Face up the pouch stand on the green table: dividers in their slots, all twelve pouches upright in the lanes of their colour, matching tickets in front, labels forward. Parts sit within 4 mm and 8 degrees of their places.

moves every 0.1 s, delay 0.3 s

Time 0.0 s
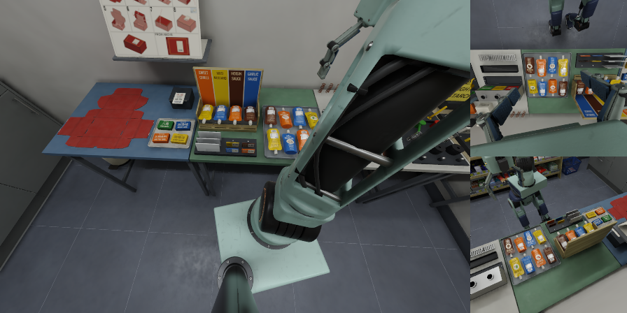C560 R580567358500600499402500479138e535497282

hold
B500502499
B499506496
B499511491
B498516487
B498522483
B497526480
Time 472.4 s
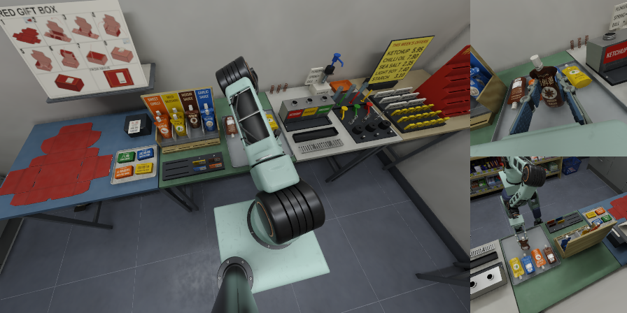C560 R535660387488531594599500513036e500568353

R457497493501497500500e459496471
R457499491e460495467
R459499491501499500500e467492469
R457499490
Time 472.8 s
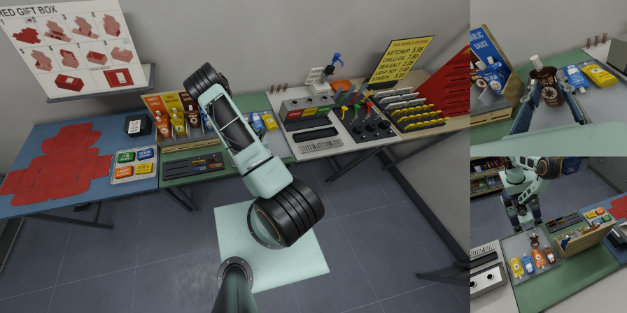C560 R517659386482531593598499519036e480567342

R459498490
R458497490501500501500
R458494490
R458492490501499500500e482482465
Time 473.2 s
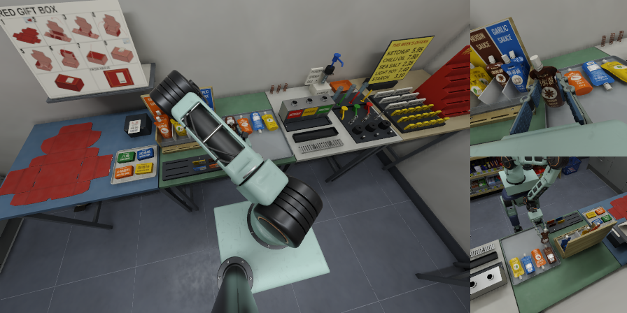C560 R498658382480530593598499521036e466563329

R460491490501499500500e484483464
R461490490e487484463
R464490491501500501500e488485464
R465490492e491487468
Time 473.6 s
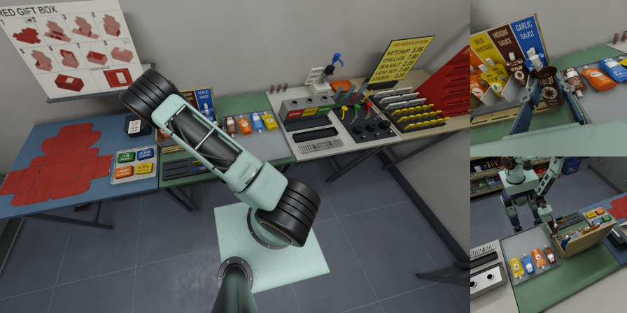C560 R480656377480528594598499522036e458556315

R469492493501500500500e492490468
R472492495e494492471
R479494497501500500500e497494482
R485496499e497497485
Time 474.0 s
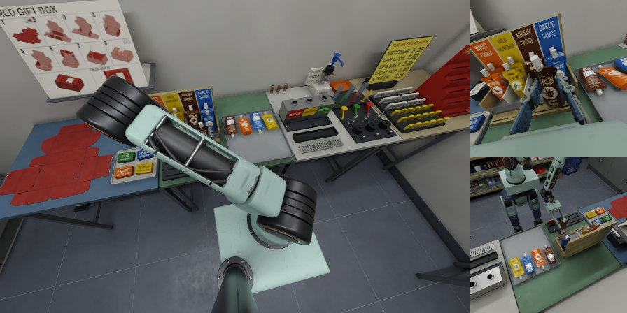C560 R464652374479527594598499522036e454549300

R490498499e496500486
R494498499e496501488
Re498501494
hold
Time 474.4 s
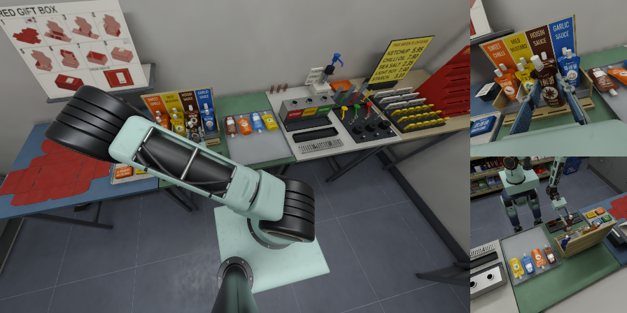C560 R454649372480526594598499521036e451546290

hold
hold
hold
hold
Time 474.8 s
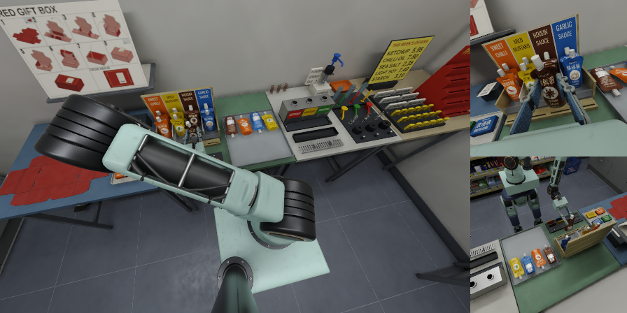C560 R452649372479526594598499522036e451547287

R500500503
R500499506
R500499511499500500500e500500498
R499499516498500499500e498502494
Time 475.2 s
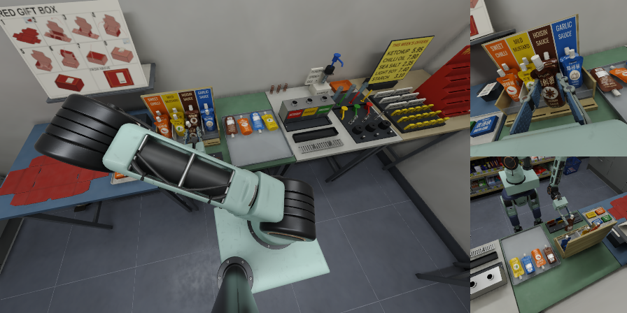C560 R452649372479526594598499522036e451546287

R496500521e496505494
R495501525e495508496
R494502525499500500500e495511498
R495504523e494512499
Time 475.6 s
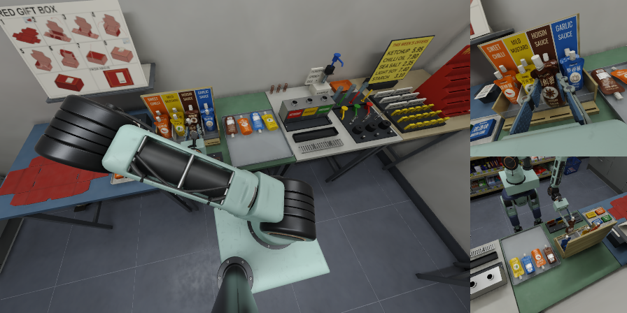C560 R452649377480527594598499522036e450547287

R496509520499500500500e495513504
R497514516498500500500
R498514513
R498513511
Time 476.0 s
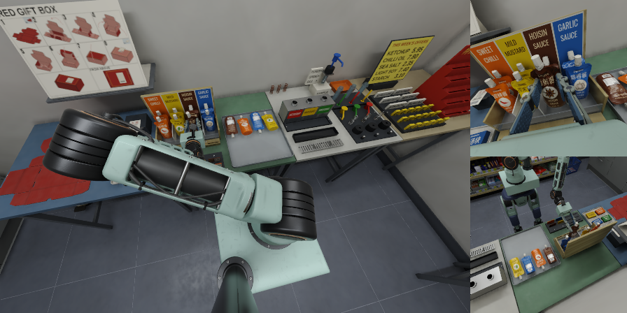C560 R450650388480529594598499521036e448552286

R498511508
R498508506
R499505504
R500503503
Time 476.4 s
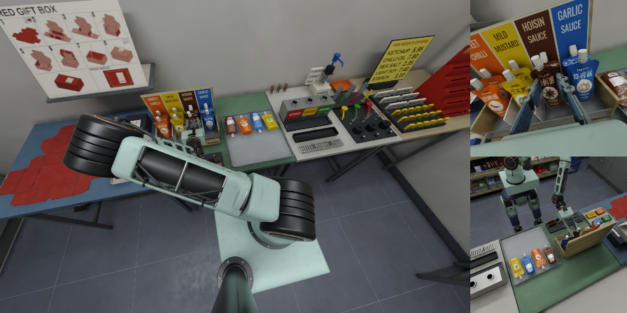C560 R448656394480530593598499521036e447558290

hold
hold
hold
hold
